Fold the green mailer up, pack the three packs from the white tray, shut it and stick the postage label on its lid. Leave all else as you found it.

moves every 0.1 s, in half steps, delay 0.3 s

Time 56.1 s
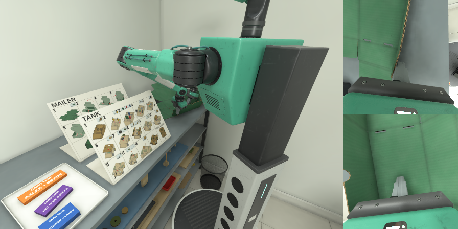C526 R540632562467593482436492576000e639543544 L519626515494596529563526426000e451525465

L508500566
L529500560
L546500550
L553500533e548506535
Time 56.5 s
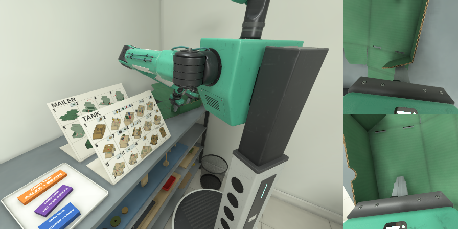C526 R540632562467593483436491576000e640543544 L516626527494596528563526426000e453524467

L551500519
L541500506
L526500498
L496498503
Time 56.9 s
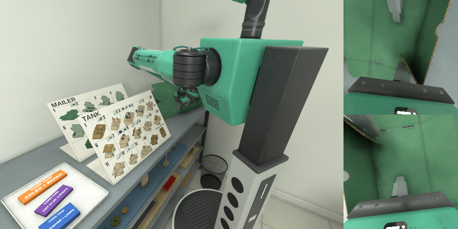C526 R540632562467593483436491576000e640543544 L525626536494596529563526426000e462526474

L465500511497502496500
L434502522491502481500
L417502526485502466500
L406500518485502464500
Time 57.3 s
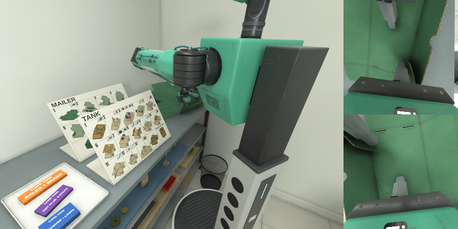C526 R540632562467593483436491576000e640543544 L528626537494596528563526426000e466526477

L401500502488502473500
L402500480490500489500e450508449
L402498468494500501500e457492454
L403498484497502505500e468498464
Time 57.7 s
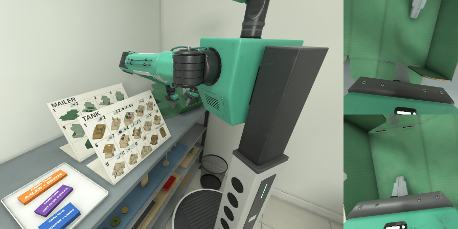C526 R540632562467593483436491576000e640543544 L509626542516597519565504424000e453531466

L402500510e483508478
L411502543500500500500
L425500568504498497500
L433502579505500495500
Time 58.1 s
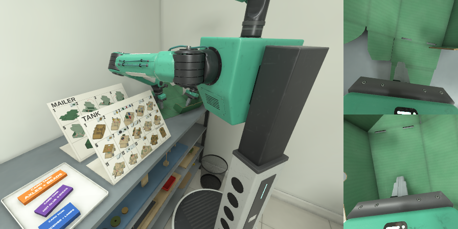C526 R540632562467593483436491576000e640543544 L487626538518597515564500423000e443531455

L445502581507500493500
L499510577512500486500e546542538
L552516565517500479500e543542528
L554506522514500486500
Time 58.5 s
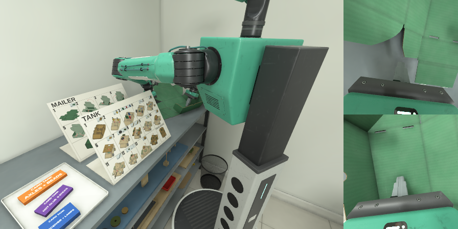C526 R540632562467593483436491576000e640543544 L470626552521596517564499423000e445537457

L531490477
L530472453504498501500
L543460451507498505500
L571464473510502515500e488448498
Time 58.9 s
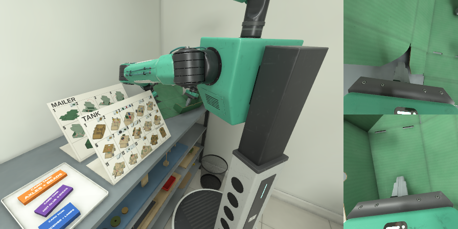C526 R540632562467593482436491576000e640543544 L476628561531591526564500423000e451544461

L589476503509502523500e524444537
L585486528508498529500
L572498538505496534500
L557512542503496532500
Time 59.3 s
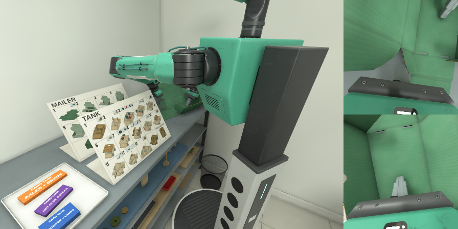C526 R541632562468593483436492576000e640543544 L487620554524592532564510424000e443535455

L545522546504496526500
L531532544502498516500
L515528534e545524530
L495498497498500498500e500498500
